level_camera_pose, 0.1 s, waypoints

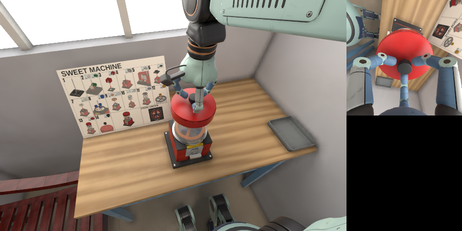R 60 327 312, 0 100 1, -4 -1 100, 37, tips 0 -27 133, 23 13 132, -23 13 133. Base. Camera 619, 0 79 62, 100 0 0
R515582328500600501496499600037t500500500i500500500m500500500 B500500500

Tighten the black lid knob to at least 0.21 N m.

R515582328500600500449499586036t500499499 B501499500
